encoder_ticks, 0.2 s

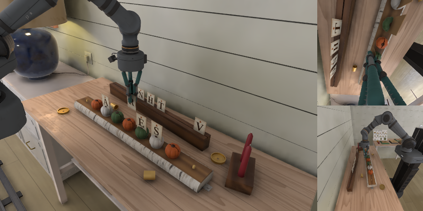R joints -49 75 45 88 -14 55 -10, 545 -65 150, 1 1 -100, -52 -85 -1, 7. Torso joints 842. Base. Camera 21 -674 570, 66 58 -49, 67 -74 3
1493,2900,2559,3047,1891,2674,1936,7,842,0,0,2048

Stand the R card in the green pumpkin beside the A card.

1422,2953,2520,3131,1900,2626,1966,7,842,0,0,2048
